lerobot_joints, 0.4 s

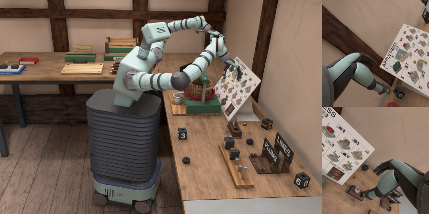R joints 112 54 -53 84 110 -112 81, 635 -126 1076, 0 0 -100, 99 14 0, 60, tips 13 3 105, 18 76 106, 4 76 106. L joints 62 115 -18 108 123 -60 32, 538 360 1111, 33 -9 -94, -91 24 -34, 71, tips 13 3 105, 18 -81 105, 3 -81 105. Torso joints 123. Base. Camera 561 -1702 1689, -17 87 -47, 98 21 3
{"right_j1.pos": 112.0, "right_j2.pos": 54.4, "right_j3.pos": -52.8, "right_j4.pos": 84.2, "right_j5.pos": 110.1, "right_j6.pos": -112.3, "right_j7.pos": 81.3, "right_grip.pos": 74, "right_thumb_x.pos": 12.8, "right_thumb_y.pos": 3.1, "right_thumb_z.pos": 104.5, "right_index_x.pos": 18.0, "right_index_y.pos": 75.6, "right_index_z.pos": 105.6, "right_middle_x.pos": 3.6, "right_middle_y.pos": 75.7, "right_middle_z.pos": 105.6, "left_j1.pos": 61.9, "left_j2.pos": 114.6, "left_j3.pos": -18.5, "left_j4.pos": 107.8, "left_j5.pos": 122.9, "left_j6.pos": -60.0, "left_j7.pos": 31.9, "left_grip.pos": 89, "left_thumb_x.pos": 12.6, "left_thumb_y.pos": 2.8, "left_thumb_z.pos": 104.6, "left_index_x.pos": 17.6, "left_index_y.pos": -81.0, "left_index_z.pos": 105.5, "left_middle_x.pos": 3.0, "left_middle_y.pos": -81.2, "left_middle_z.pos": 105.4, "t1.pos": 122.9, "forward.pos": 0.0, "left.pos": 0.0, "turn_left.pos": 0.0}

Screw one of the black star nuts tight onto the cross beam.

{"right_j1.pos": 108.6, "right_j2.pos": 54.2, "right_j3.pos": -49.4, "right_j4.pos": 68.0, "right_j5.pos": 102.9, "right_j6.pos": -106.6, "right_j7.pos": 64.0, "right_grip.pos": 75, "right_thumb_x.pos": 13.0, "right_thumb_y.pos": 2.9, "right_thumb_z.pos": 104.5, "right_index_x.pos": 18.0, "right_index_y.pos": 75.2, "right_index_z.pos": 105.6, "right_middle_x.pos": 3.2, "right_middle_y.pos": 75.8, "right_middle_z.pos": 105.6, "left_j1.pos": 61.9, "left_j2.pos": 114.6, "left_j3.pos": -18.4, "left_j4.pos": 107.8, "left_j5.pos": 122.9, "left_j6.pos": -60.1, "left_j7.pos": 31.9, "left_grip.pos": 89, "left_thumb_x.pos": 13.1, "left_thumb_y.pos": 3.2, "left_thumb_z.pos": 104.3, "left_index_x.pos": 17.5, "left_index_y.pos": -80.5, "left_index_z.pos": 105.4, "left_middle_x.pos": 3.1, "left_middle_y.pos": -80.8, "left_middle_z.pos": 105.4, "t1.pos": 122.9, "forward.pos": 0.0, "left.pos": 0.0, "turn_left.pos": 0.0}
